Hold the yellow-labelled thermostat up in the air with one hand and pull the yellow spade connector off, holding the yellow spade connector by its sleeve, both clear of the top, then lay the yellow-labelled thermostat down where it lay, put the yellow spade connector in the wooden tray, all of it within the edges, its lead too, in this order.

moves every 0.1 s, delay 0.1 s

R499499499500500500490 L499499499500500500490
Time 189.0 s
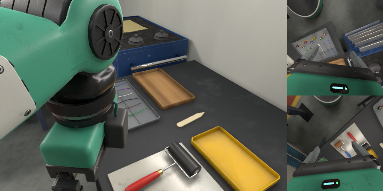C535 R482568290500600500509500600110e435526210 L437565441499600500509501600110e355549462

R498499500 L499499498500499500500
R497499501501501501485 L498500497500497500482
R497499504503502503500 L498503495499493501500
R496499507505503505490 L499505493498490501490
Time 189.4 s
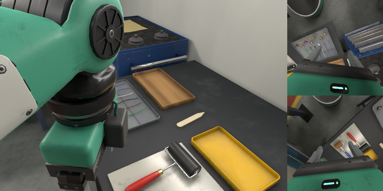C535 R482568291499600501510499599089e435526210 L436566440499600499505501600091e355549462

R495499509506503507500 L499507491497487502500
R494499510507504508489 L498509490497484502490
R494499511507504509500 L499509489497482502500
R494498511507504509490 L499509489497482503490
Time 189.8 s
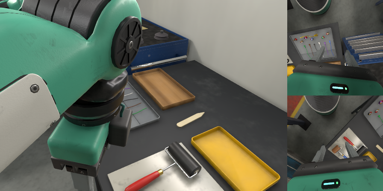C535 R480568295488599511516491598068e436529212 L437570437497600495483505598071e355549462

R494498512508505508500 L499509489497483503500
R494498512508505508489 L499509489497483502490
R494498511507504509500 L498509488497482502500
R494498511507504509490 L498510489496482502490
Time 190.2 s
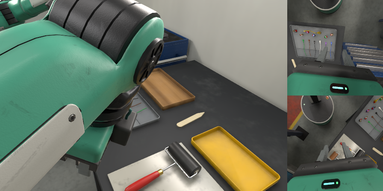C535 R478568301476594522525484596047e437533214 L437574432495599489458508590051e355549462

R494498512508505508500 L499510489496483502500
R494498512508505508489 L499510489497483503490
R494497511507504509500 L500509488497483503500
R494498511507504509500 L500510488497483502500
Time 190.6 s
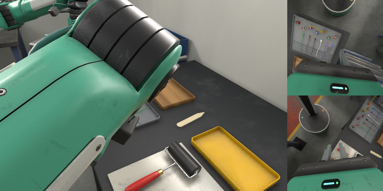C535 R475567306465587534534478592026e437538216 L437579428495598483435510575031e354551462

R495497512507505508500 L499510489497483502500e498500500
R495497512508505508500 L499510489497482502500e498499500
R494497511508504509500 L500510489497482502500e498501500
R495497511507504509500 L500510488497483502500e498502500
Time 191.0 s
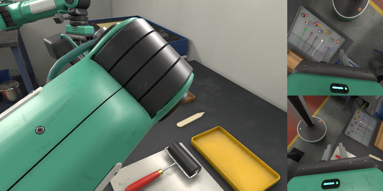C535 R473566312455576546544474586026e438544218 L438585422497597476415510552031e353552462

R495497511507505508500 L500511488496483502500e497501500
R495497512508505508500 L500512489496482502500
R495497511508504509500 L500512489497482502500
R495497511507504509500 L500512489497483502500
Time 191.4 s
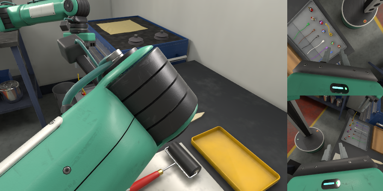C535 R472565317450566556552472580026e438549218 L439590418500596472405509530031e351553462

R495497511507505509500 L500513489497483502500
R495496512508505508500 L501513489497483502500
R495497511508504508500 L501513489497482502500
R496497511507504509500 L501515489497482503500
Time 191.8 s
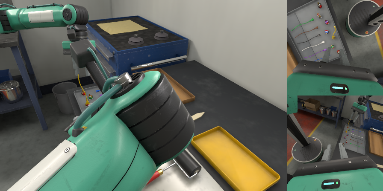C535 R470564322446553566562472573026e437555220 L440596414505595468400506504031e350555462

R496496511507505509500 L501517489497483503500
R496496510507505508500 L501518489497484502500
R496497508507504507500 L501519490497485501500
R496497507506503506500 L502518492498487501500e501495501
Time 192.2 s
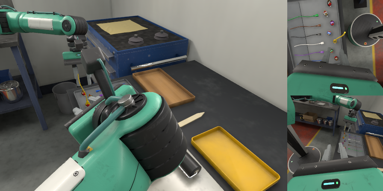C535 R468563327445539574570474566026e436561221 L441604409510593466403502478031e349556461

R497498506504502505500 L501514494498491501500
R498498503502501503500 L500509495499495501500
R498498501501501501500 L500504497499497500500
L499501499
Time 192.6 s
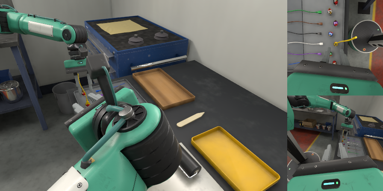C535 R468563329445531577574475563026e435565221 L442610407513593465406500466031e349555462

hold
R499499499
hold
hold
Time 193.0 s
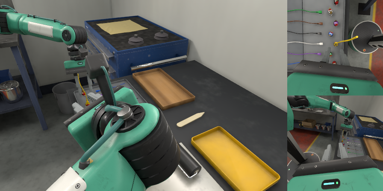C535 R468563329445531577574475563026e435566221 L442611407513593464406500465031e348555461

R498499499 L499498499
R497498498 L498497498
hold
hold
hold
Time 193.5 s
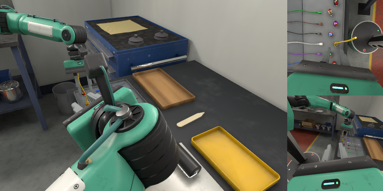C535 R467562329445531577574475563026e435566221 L441610407513593464406500465031e348555461

L499502499
L499507497501500500500
L499511496
L499514495
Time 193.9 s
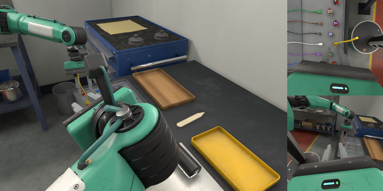C535 R467562329445531577574475563026e435566221 L442612407513593465406500465031e349555462

L500515494
L500514494
L500511495e508496500
L500509496500499500500e507498500
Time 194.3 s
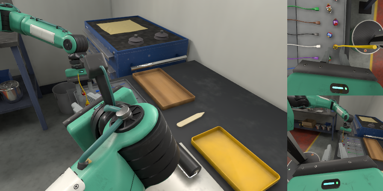C535 R467562329445531577574475563026e435566221 L442619405513593465406500466031e352552462

L500506497e506498500
L499503498
hold
L499500499
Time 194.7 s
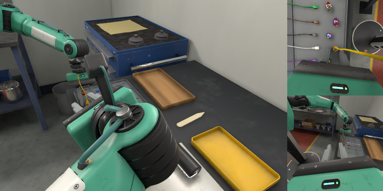C535 R467562329445531577574475563026e435565221 L442622404513593465406500465031e353552462

L499500499500500500470
hold
hold
hold
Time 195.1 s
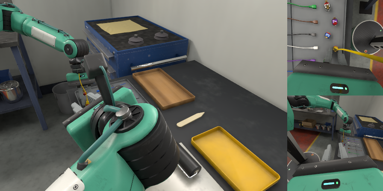C535 R467562329445531577574475563026e435566221 L442622403513593465406500465019e353552462

hold
hold
L499500499
R498499500501500500500 L499499499
